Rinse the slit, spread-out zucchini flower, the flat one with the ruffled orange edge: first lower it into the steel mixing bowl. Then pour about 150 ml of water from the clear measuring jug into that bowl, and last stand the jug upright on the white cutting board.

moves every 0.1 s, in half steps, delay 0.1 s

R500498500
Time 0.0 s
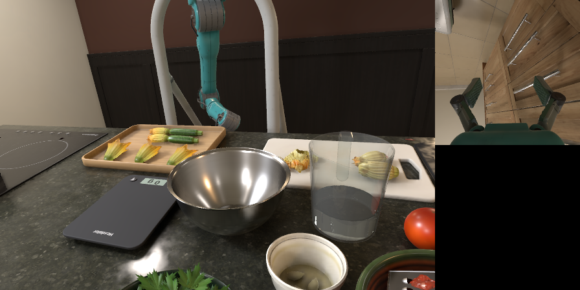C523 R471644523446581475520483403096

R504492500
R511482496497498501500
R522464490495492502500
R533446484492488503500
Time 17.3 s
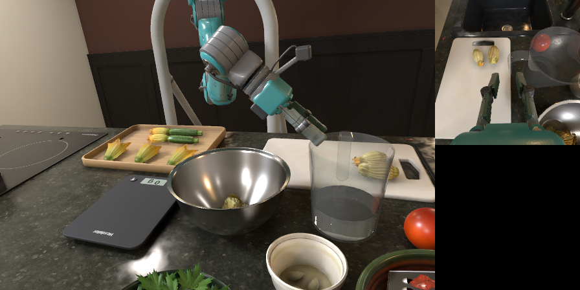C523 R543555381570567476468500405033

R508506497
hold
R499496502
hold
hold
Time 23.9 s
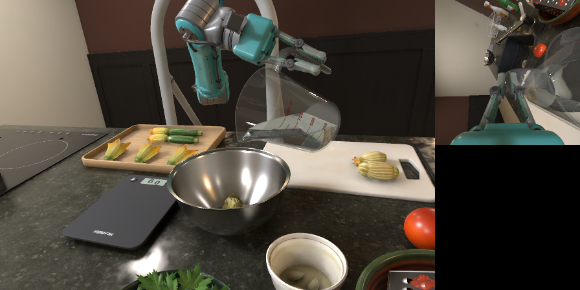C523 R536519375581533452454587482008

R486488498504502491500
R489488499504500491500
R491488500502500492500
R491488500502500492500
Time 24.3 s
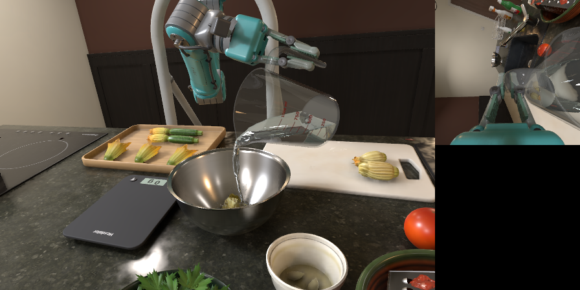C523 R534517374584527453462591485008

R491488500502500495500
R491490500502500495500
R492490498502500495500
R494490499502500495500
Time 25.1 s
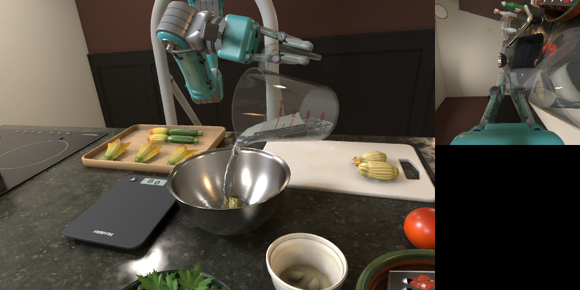C523 R531515373586522453469594488008

hold
hold
R501496503
R508504506497500507500
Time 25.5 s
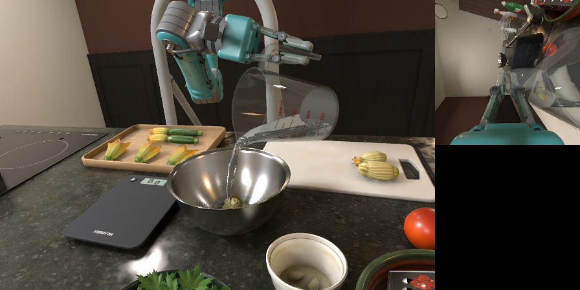C523 R531515373586523453469594488008

R517512510493500516500
R526516514489500524500
R530518516489500530500
R534520518487500534500
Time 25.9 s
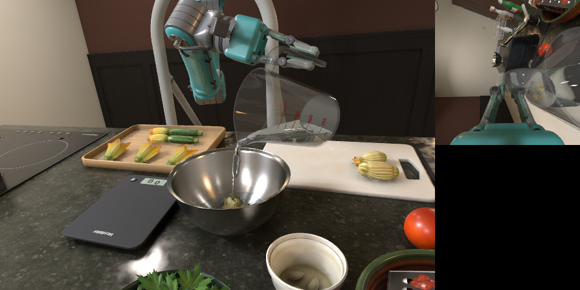C523 R536518375582532452456588483008

R535518516487500534500
R540518518486500535500
R544520520485500537500
R545522521485500537500
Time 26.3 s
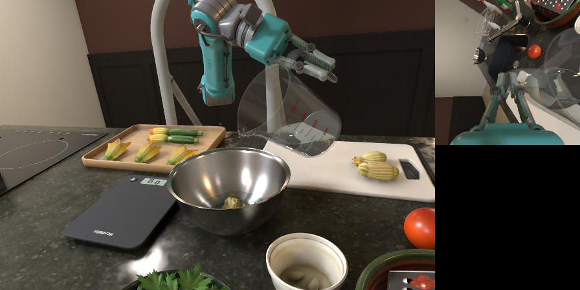C523 R544524378571547447434571475008

R545524521485500537500
R539522520485500537500
R534520518487500534500
R525520513489498528500
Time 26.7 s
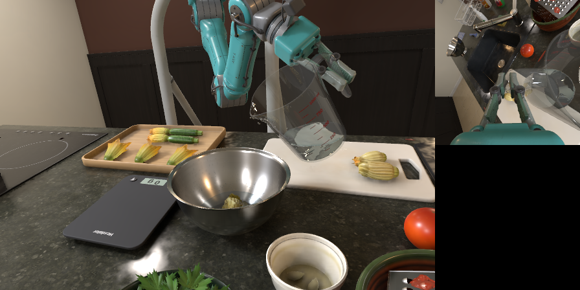C523 R553530381555559441417546468008

R519516511493498521500
R510508507495500511500
hold
hold
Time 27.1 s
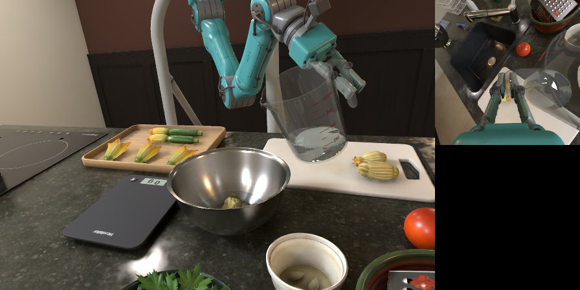C523 R557533383548563439412535466008

hold
R498494504499500502500
hold
hold
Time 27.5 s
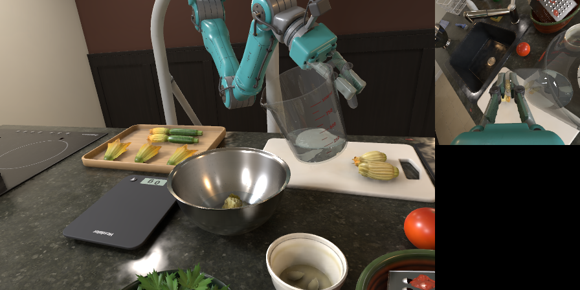C523 R557533383548563439412534466008

hold
hold
hold
hold
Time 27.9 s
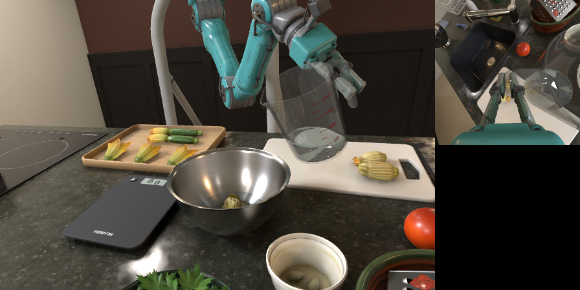C523 R557533383548563439412534466008

hold
hold
hold
hold
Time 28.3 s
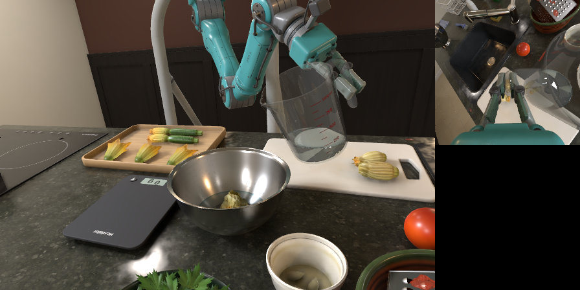C523 R557533383548563439412534466008

hold
hold
hold
hold
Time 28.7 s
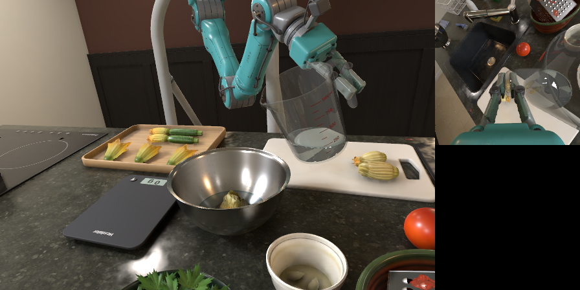C523 R557533383548563439412534466008

hold
hold
hold
hold
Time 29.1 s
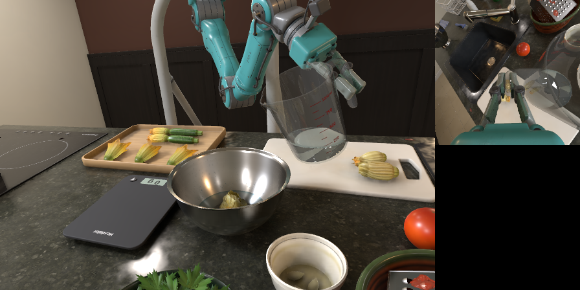C523 R557533383548563439412534466008

hold
hold
hold
hold
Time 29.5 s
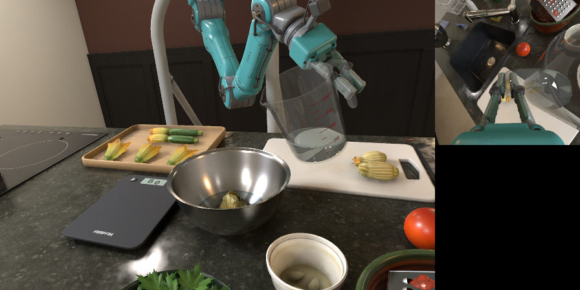C523 R557533383548563439412534466008

hold
hold
hold
hold
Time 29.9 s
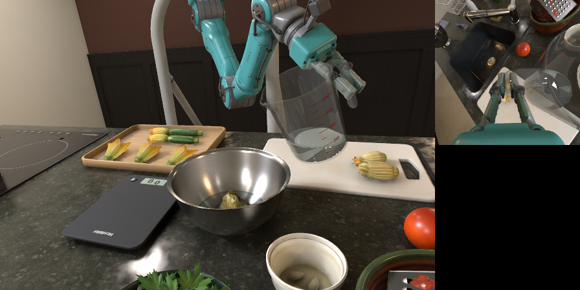C523 R557533383548563439412534466008

hold
hold
hold
hold
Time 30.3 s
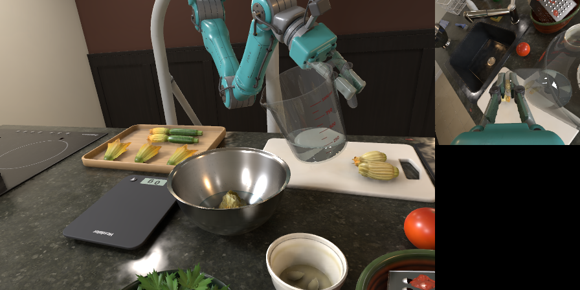C523 R557533383548563439412534466008

hold
hold
hold
hold
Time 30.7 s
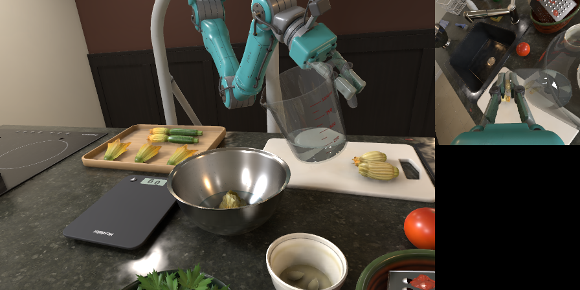C523 R557533383548563439412534466008

hold
hold
hold
hold
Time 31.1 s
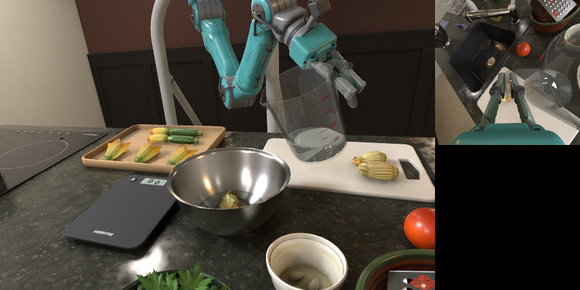C523 R557533383548563439412534466008

hold
hold
hold
hold
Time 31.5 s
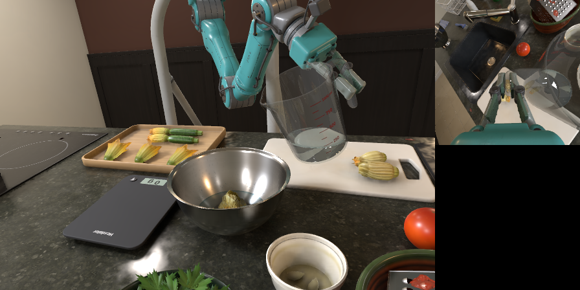C523 R557533383548563439412534466008

hold
hold
hold
hold
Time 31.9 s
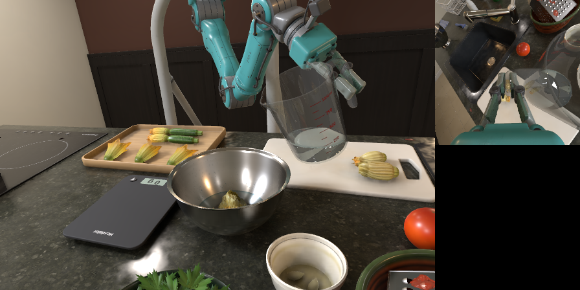C523 R557533383548563439412534466008

hold
hold
hold
hold
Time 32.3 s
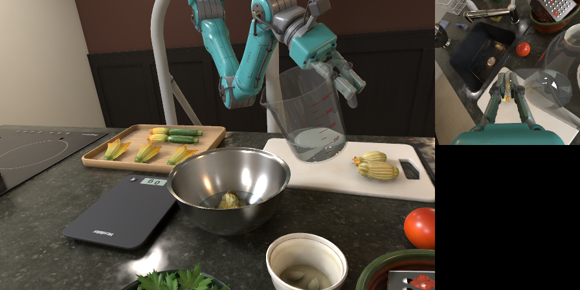C523 R557533383548563439412534466008

hold
hold
hold
hold
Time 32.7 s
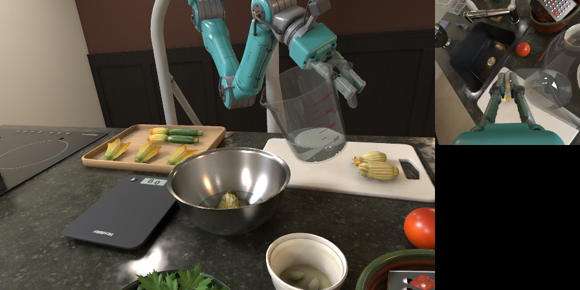C523 R557533383548563439412534466008

hold
hold
hold
hold
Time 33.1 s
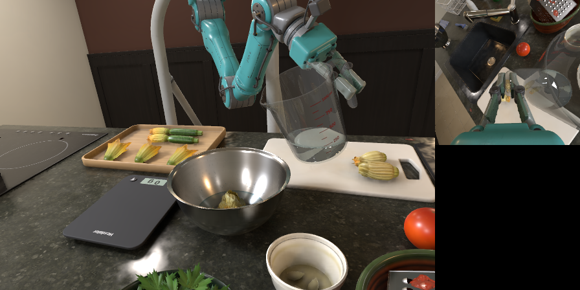C523 R557533383548563439412534466008

hold
hold
hold
hold
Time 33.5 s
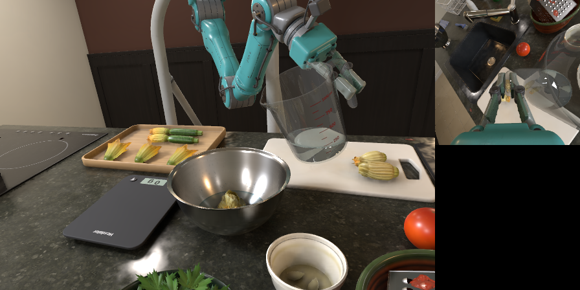C523 R557533383548563439412534466008

hold
hold
hold
hold
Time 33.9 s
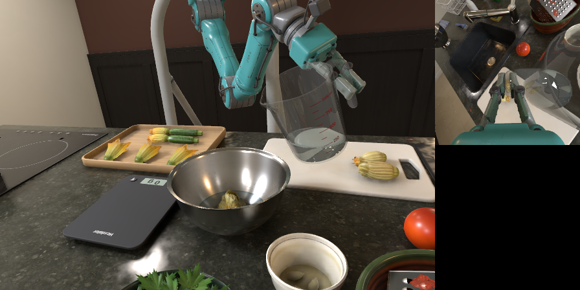C523 R557533383548563439412534466008

hold
hold
hold
hold
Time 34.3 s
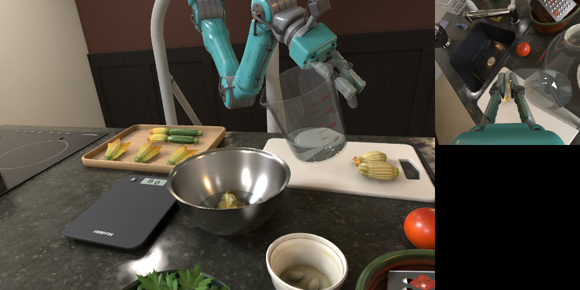C523 R557533383548563439412534466008

hold
hold
hold
hold
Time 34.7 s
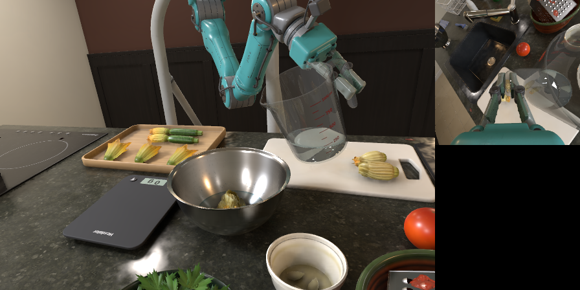C523 R557533383548563439412534466008

hold
hold
hold
hold
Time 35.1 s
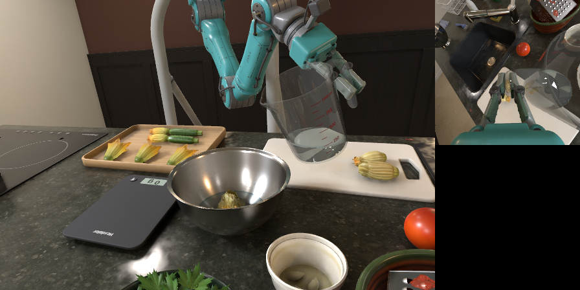C523 R557533383548563439412534466008

hold
hold
hold
hold
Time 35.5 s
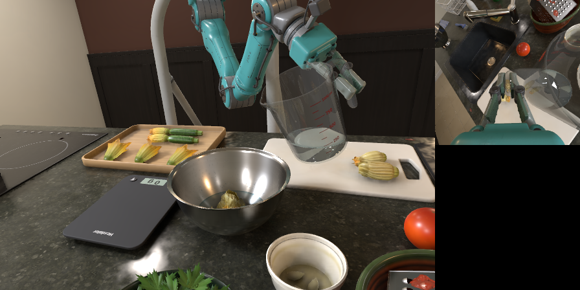C523 R557533383548563439412534466008

hold
hold
hold
hold
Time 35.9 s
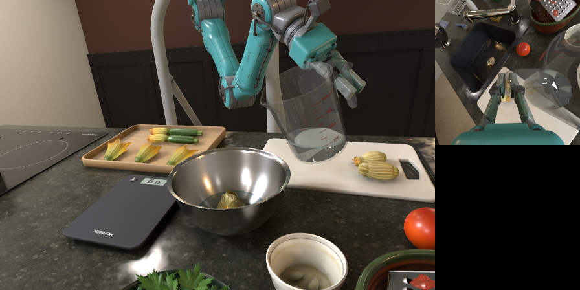C523 R557533383548563439412534466008

hold
hold
hold
hold
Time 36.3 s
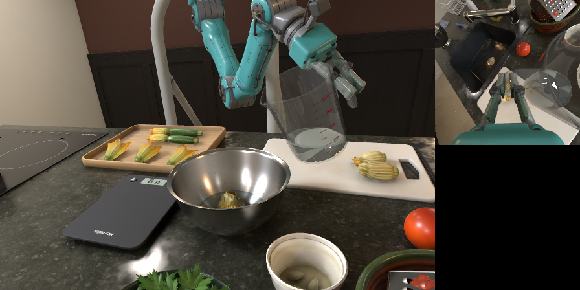C523 R557533383548563439412534466008

hold
hold
hold
R501500512498500505500
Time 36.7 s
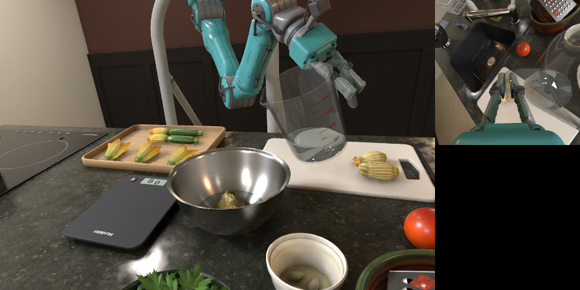C523 R557533383548563439412534466008

R505506522496500509500
R511518538493500515500
R518528552493500521500
R523534565491500524500
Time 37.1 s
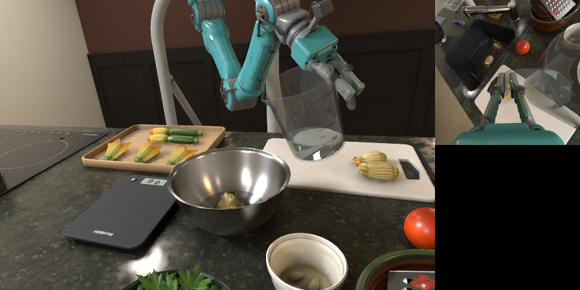C523 R559537388543564437410526465008

R524540573490500526500
R522544572488500525500
R520546566489500524500
R516550556494500519500
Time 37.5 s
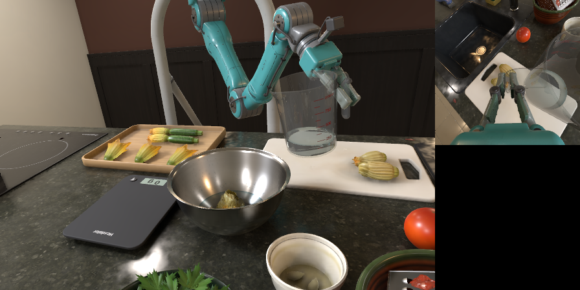C523 R564546403531566432407507464008

R512552547496500514500
R506550536496500509500
R503544528498500505500
R501534518
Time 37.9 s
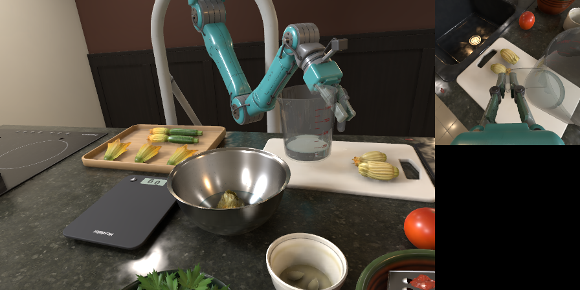C523 R567558412525567430407498464008

R498524510500500500500
R497514507
R497506503501500498515
R501502503
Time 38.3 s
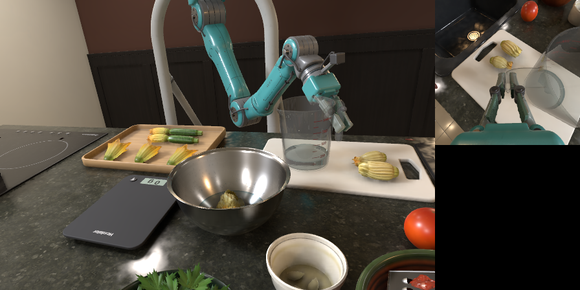C523 R567563414525567430407497464008

R501502503502500496525
R503500503
R503498503502500496525
hold
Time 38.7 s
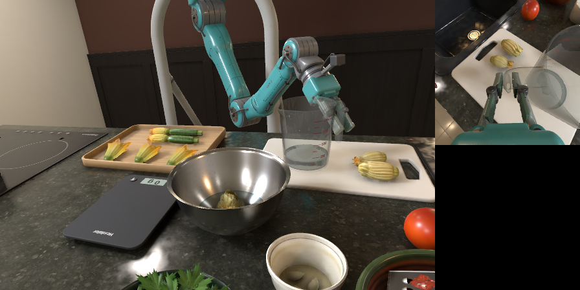C523 R567564414526567430407499464035

hold
hold
hold
R497492507
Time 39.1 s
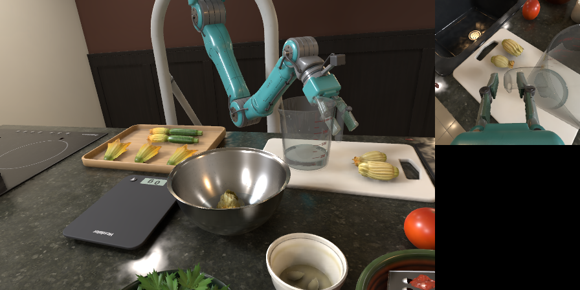C523 R567564414526567430407499464037

R494486513
R492476523
R490466533
R487454543
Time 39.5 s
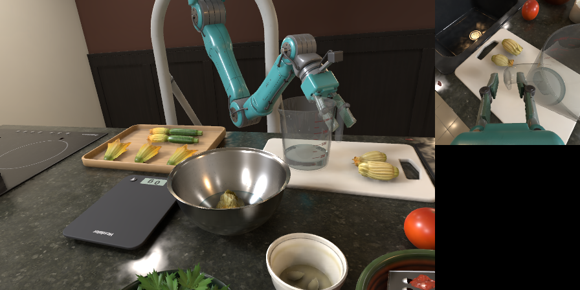C523 R566560417526567430407499464037

R487440549
R488426554
R492418556500500500533
R495420550
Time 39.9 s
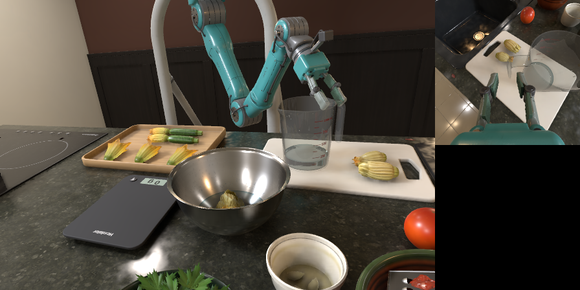C523 R563545429527566430407500464037

R496430542
R499448530
R500466520
R499480511
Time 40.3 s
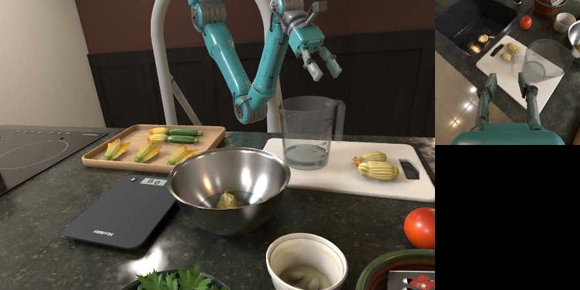C523 R563534436526567430407500464069

hold
hold
hold
hold
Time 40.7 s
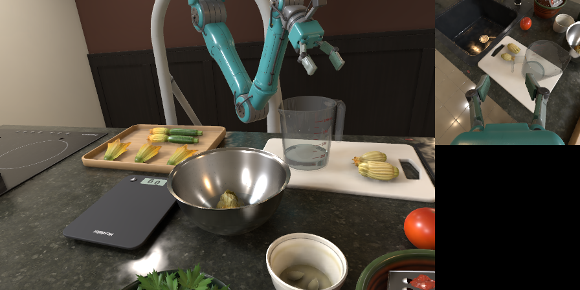C523 R563533436526567430407500464070

hold
hold
hold
hold
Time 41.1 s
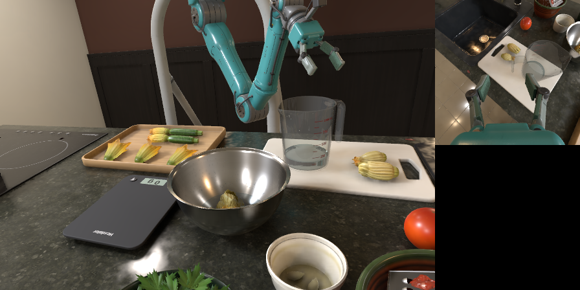C523 R563533436526567430407500464070

hold
hold
hold
hold
